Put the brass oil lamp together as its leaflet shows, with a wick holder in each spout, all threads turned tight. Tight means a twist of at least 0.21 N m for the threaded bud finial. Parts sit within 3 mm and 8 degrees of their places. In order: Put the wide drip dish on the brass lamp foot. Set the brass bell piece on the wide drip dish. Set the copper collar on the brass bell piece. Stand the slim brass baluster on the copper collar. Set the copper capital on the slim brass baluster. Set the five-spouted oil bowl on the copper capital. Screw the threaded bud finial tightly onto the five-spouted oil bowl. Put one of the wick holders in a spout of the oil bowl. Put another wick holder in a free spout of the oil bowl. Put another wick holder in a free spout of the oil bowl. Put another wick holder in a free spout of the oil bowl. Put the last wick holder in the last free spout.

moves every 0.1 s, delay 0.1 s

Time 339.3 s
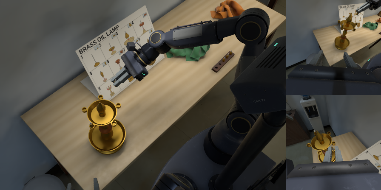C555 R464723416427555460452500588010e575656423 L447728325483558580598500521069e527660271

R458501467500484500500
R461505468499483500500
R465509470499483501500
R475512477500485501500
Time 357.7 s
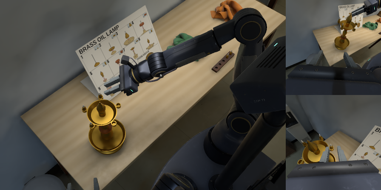C555 R460727414417555495494500600026e575656423 L447728325483558580598500521069e527660271

R541514536500509501500
R542517536500509501500
R543518536500509501500
R543518535500508501500
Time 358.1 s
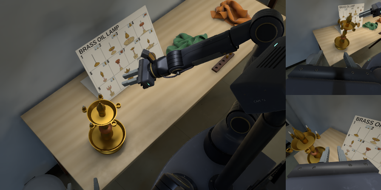C555 R475732427416554505506500600026e587653419 L447728325483558580598500521069e527660271

R543519535500508500500
R543519534500508500500
R543517532500507500500e518502501
R545518533500507500500e516502501
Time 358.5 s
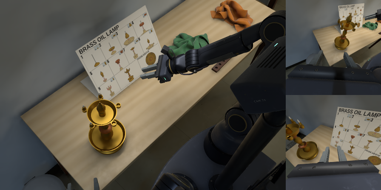C555 R495741443417554516519500598026e595653418 L447728325483558580598500521069e527660271

R546518533500507500500
R544518531501507500500
R544517530501507500500
R546517531500507500500
